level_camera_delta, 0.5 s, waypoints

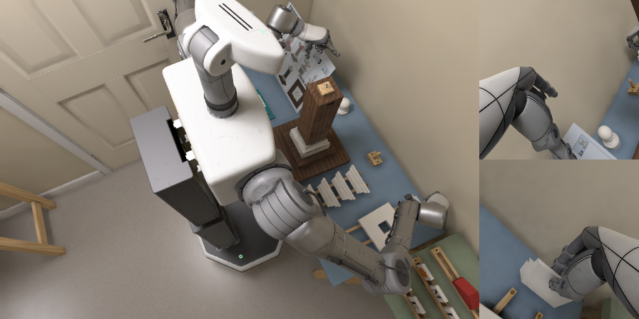R 631 1261 271, 0 100 0, 82 0 57, 3, tips 17 39 134, 24 59 135, 7 57 135, -11 55 131. L 248 1005 815, 37 93 -8, -91 37 19, 71, tips 9 10 133, 17 -108 136, 7 -47 80, -11 -44 71. Base. Camera 1997, -7 93 36, 100 8 0

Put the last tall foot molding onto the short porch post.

R447455481516526497497t500515495i499491497m500497498r500498499 L500500500500500500501t500500500i500495498m500500500r500500500 B500500500
